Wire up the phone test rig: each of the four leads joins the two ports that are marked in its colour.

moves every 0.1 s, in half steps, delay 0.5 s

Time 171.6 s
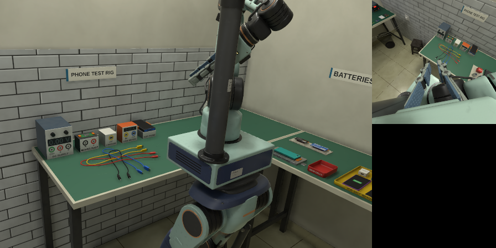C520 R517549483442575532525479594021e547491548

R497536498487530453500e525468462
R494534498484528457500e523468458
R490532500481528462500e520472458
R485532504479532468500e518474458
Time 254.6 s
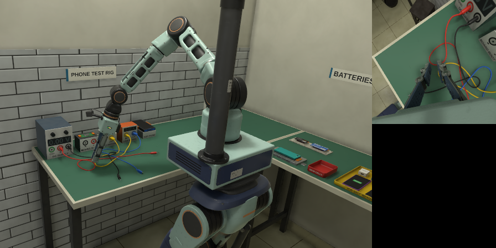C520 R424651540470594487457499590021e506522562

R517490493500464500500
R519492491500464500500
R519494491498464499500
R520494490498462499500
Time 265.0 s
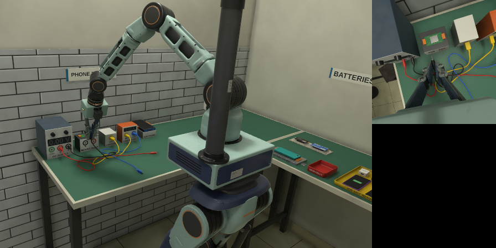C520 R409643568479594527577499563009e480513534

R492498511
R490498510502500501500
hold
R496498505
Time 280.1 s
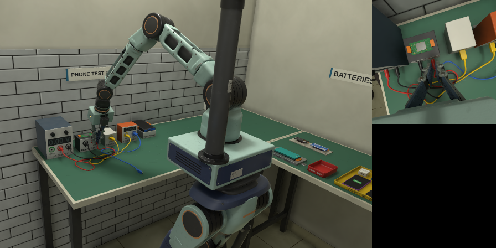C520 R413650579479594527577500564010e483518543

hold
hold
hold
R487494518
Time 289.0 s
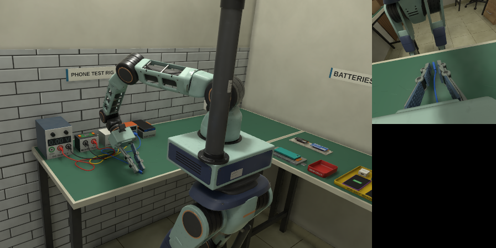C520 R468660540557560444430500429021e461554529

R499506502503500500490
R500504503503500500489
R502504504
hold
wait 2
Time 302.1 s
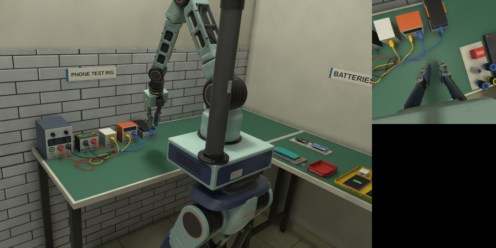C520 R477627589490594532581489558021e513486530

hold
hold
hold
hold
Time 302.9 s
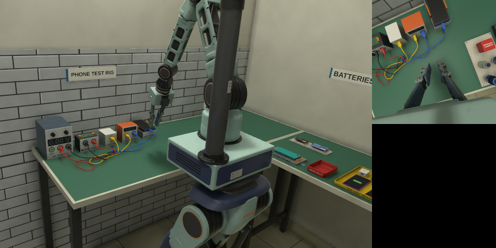C520 R478626586481594529583500555021e520484532

hold
hold
hold
hold
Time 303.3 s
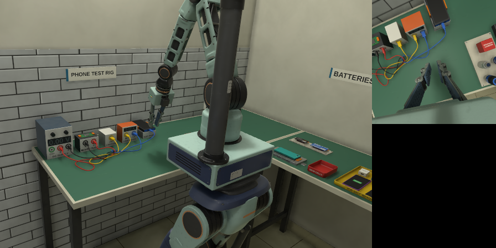C520 R478626586481594529583500555021e520484532

hold
hold
hold
hold
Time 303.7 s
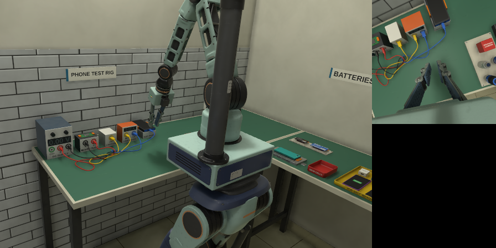C520 R478626586481594529583500555021e520484532

done
